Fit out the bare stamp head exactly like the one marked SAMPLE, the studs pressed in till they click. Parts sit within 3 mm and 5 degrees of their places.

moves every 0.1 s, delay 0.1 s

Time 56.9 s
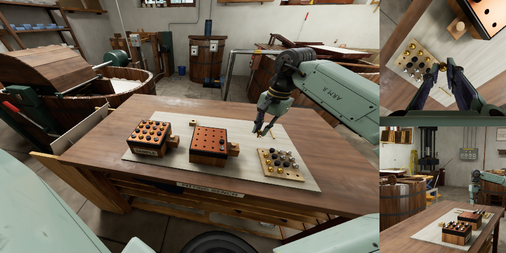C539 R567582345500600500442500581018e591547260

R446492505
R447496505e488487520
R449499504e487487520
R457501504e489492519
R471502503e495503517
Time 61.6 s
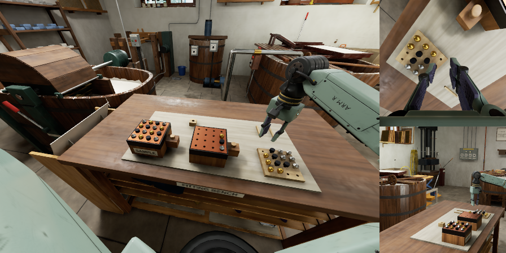C539 R582589343499600500442500582032e594553257

R518539498
R507538500
R502528500
R500515500
R499506500
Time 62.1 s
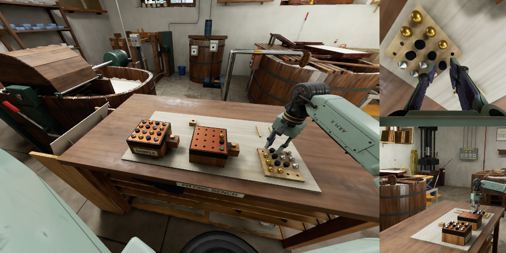C539 R591606342500600500442500582032e597562254

hold
hold
R500500500500500500468
hold
hold
hold
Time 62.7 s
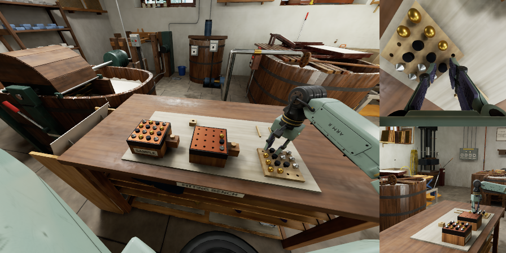C539 R591608342500600500442500582026e597563254

hold
hold
hold
hold
R500498500
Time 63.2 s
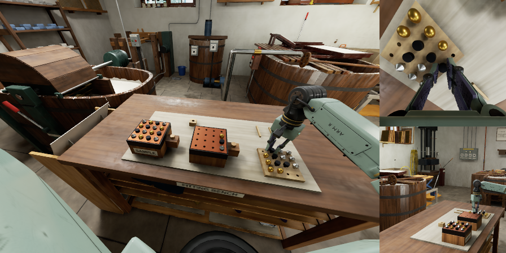C539 R591608342500600500442500582018e597563254

R500490500
R500479500
R498464500
R495454499
R483458497
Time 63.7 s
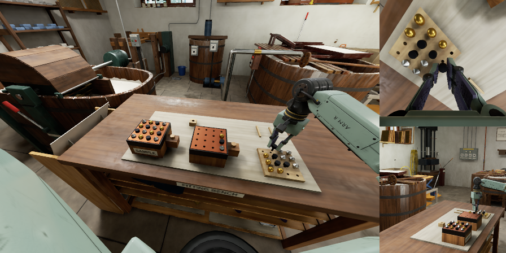C539 R591599342500600500442500582018e596558254

R469468496
R458478495
R452484494
R449488493
R448489493
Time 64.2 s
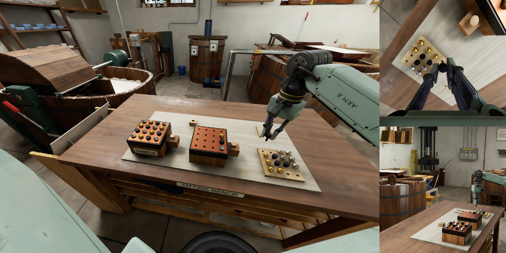C539 R574583340501600500442500582018e593549255

R449492493
R447494493e492485508
R446496493
R446498492
R448501493
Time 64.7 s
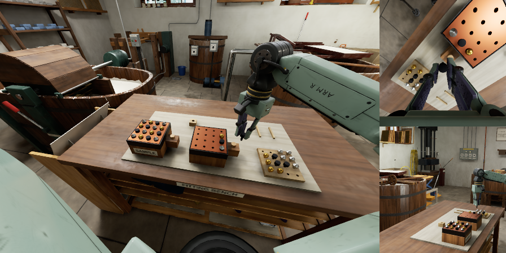C539 R546579335501600500442501582018e589541260

R449503493e493496521
R459503495e496505524
R471502496e497505519
R486501498500501501500
hold
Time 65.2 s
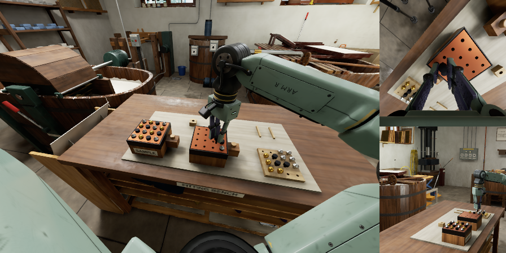C539 R523580332501600500442500581018e585540270

R500500500
hold
hold
hold
R500509500
R500518500
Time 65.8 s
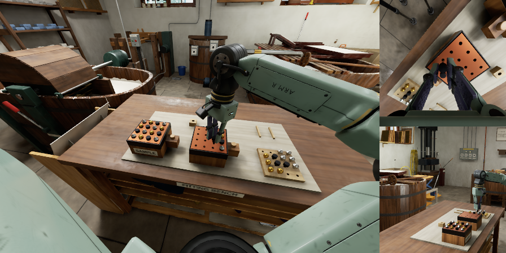C539 R522580332500600500443500582018e585540270

R500521500
R500517500
R500516500
R500515500
R500513500
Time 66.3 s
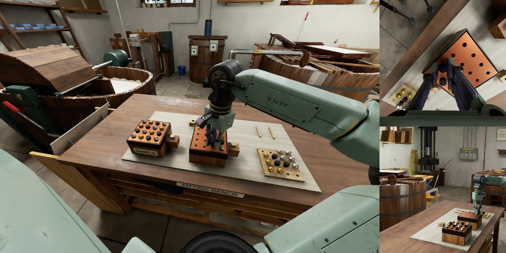C539 R522589332500600500443500582018e587544271

R500510500
R500509500
R500508500
R500503500
R500498500
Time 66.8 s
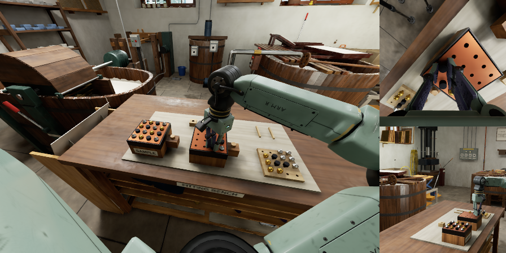C539 R522592332500600501443499582018e587545271

R500497500
hold
hold
R500497500500500500514
hold
hold
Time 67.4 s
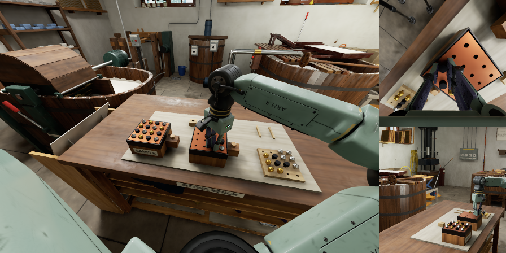C539 R522591332500600500443500582019e587544271

hold
hold
hold
R500495499
R500486500
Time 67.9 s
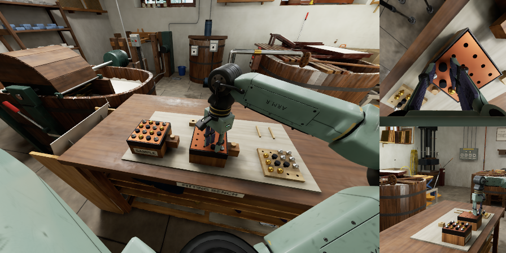C539 R522591332500600500443500582032e587544271

R505479500
R514477501
R527483501
R540492502
R550500502
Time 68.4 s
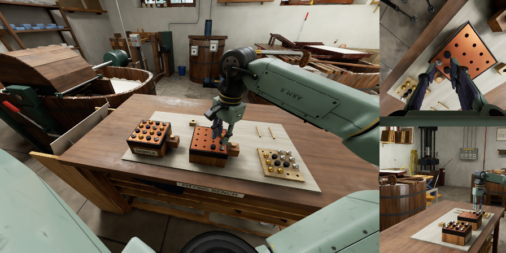C539 R530581332500600500443500582032e587543268

R553504502
R553507502e509513479
R553510503e507510479
R551513503e503500478
R551516502e503501480
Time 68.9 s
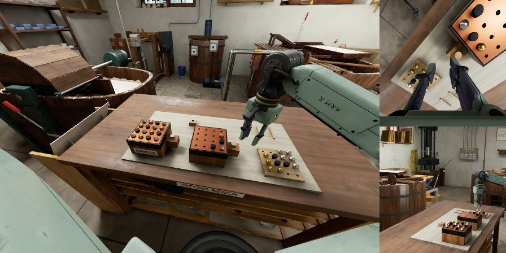C539 R558584334499600500443499582032e593550256

R548518502500499499500e504508487
R544523502
R534530502
R520539501
R508539501
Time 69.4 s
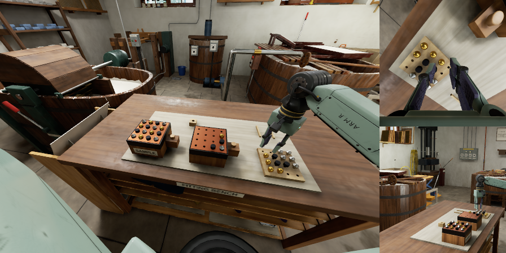C539 R580597335499600500442500581032e596556249

R502529501
R500517500
hold
hold
hold
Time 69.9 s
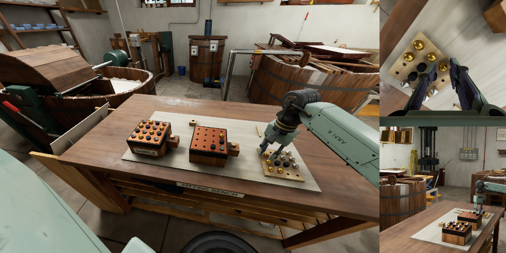C539 R581608335500600500442500581032e597562248

hold
R500500500500500500468
hold
hold
hold
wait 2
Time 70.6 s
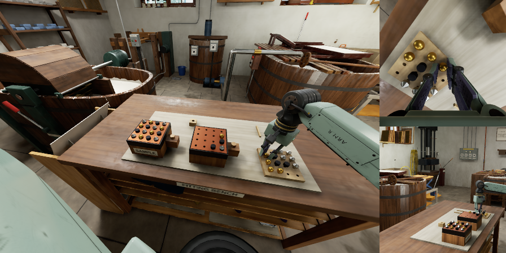C539 R581608335500600500442500581018e597562248

hold
hold
R500499500
R500491500
R500480500
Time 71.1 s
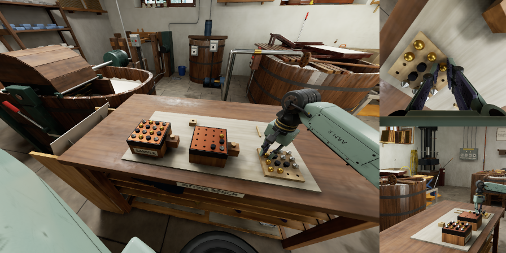C539 R581608335500600500442500581018e597562248

R498465500
R495456500
R484457500
R472467500
R459476500
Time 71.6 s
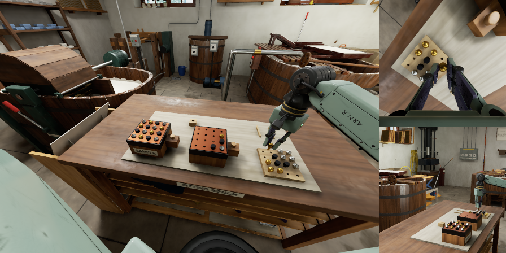C539 R579590335500600500442500582018e595553249

R453484499
R449488499
R449489499
R449492499e491484515
R448494499e489483517
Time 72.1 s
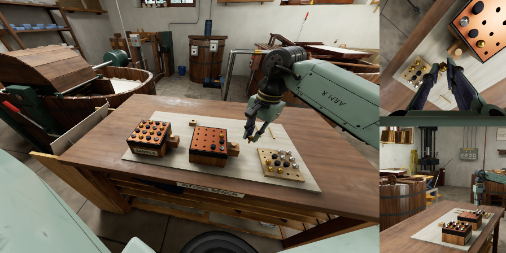C539 R554581334501600500442500581018e591545256

R448496500e489485519
R448498500e491495527
R448501500e492502533
R452503499e490499530
R460502499e489495523
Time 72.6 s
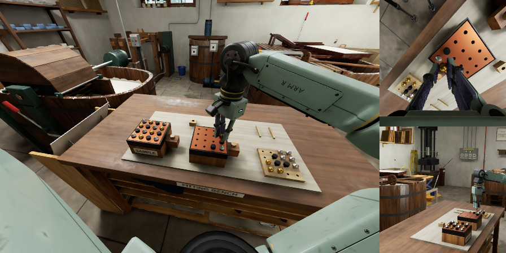C539 R526579334501600500442500581018e585539269

R473501499e493500518
R487501500e498505511
hold
hold
hold
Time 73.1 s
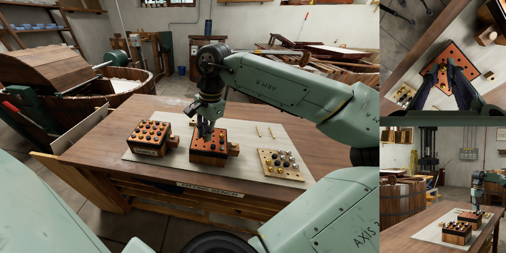C539 R514580333500600500442500581018e581539277

R500509500
R500518501
R500521501
R500518500
R500516499
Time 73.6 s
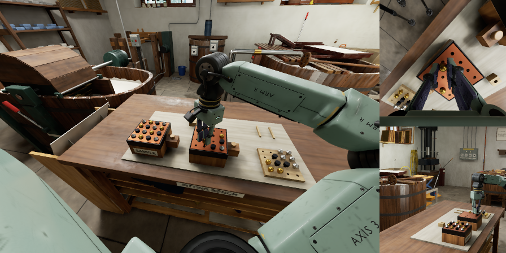C539 R514586333500600500442500581018e583541278

R500515500
R500513500
R500510500
R500509500
hold
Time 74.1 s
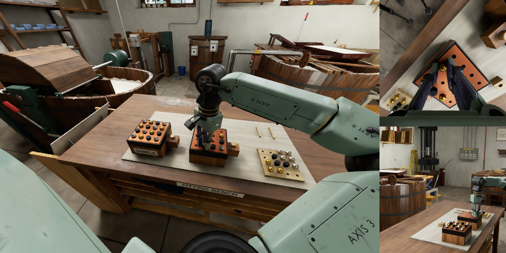C539 R514591334500600501442500581018e584544278

R500504500
R500499500
R500498499
hold
hold
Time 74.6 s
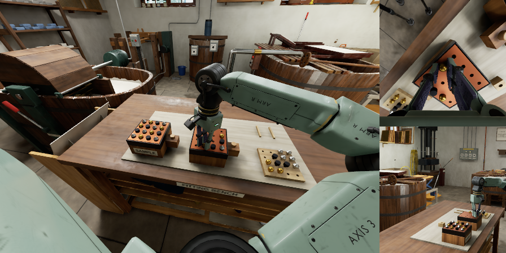C539 R514591333500600500442500581018e584544278

R500497500500500500514
hold
hold
hold
hold
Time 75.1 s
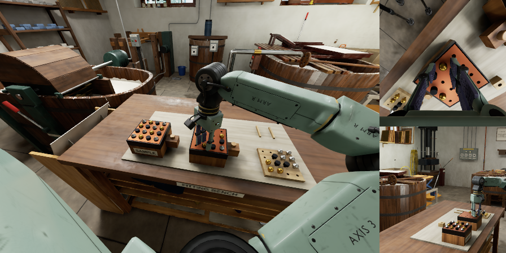C539 R514590333500600500442500581032e584544278

hold
R500495500
R500484500
R506477499
R517478498
R532485496
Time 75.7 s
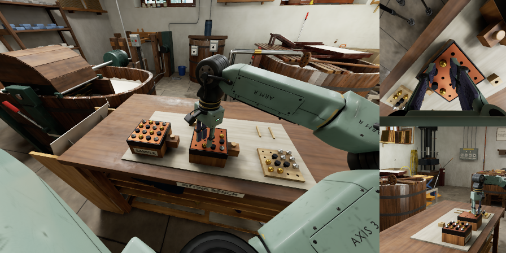C539 R514585333500600501442500581032e583542277

R546493495
R555500494e517515467
R556504494
R557507494e511509464
R555509494e507502463
